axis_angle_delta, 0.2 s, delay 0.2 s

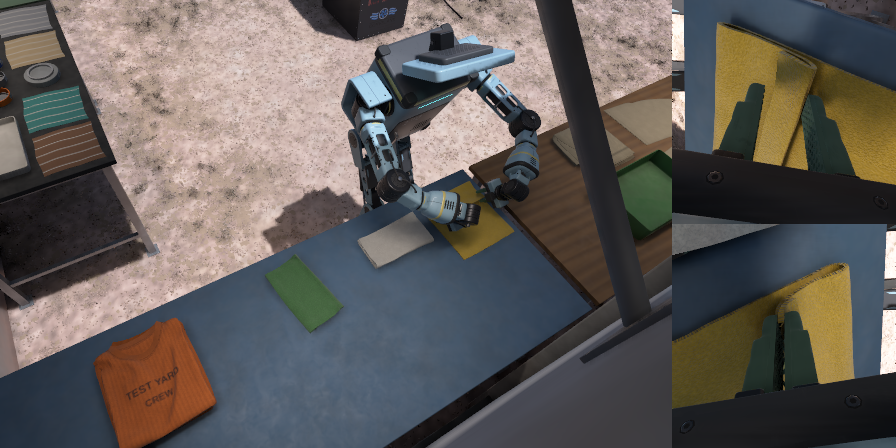R 445 -115 843, -57 1 -82, -82 1 57, 4. L 449 118 843, -57 1 -82, 82 -1 -57, 30. Base. Camera 1059 -1100 2323, -45 34 -83, 53 85 6

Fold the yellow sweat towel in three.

right position: 0.0 0.1 0.0; gripper: 5.0
left position: 0.0 0.0 0.0; rotation: 0.00 -0.99 0.12 0.2; gripper: 5.0
base: 0.0 0.0 0.0
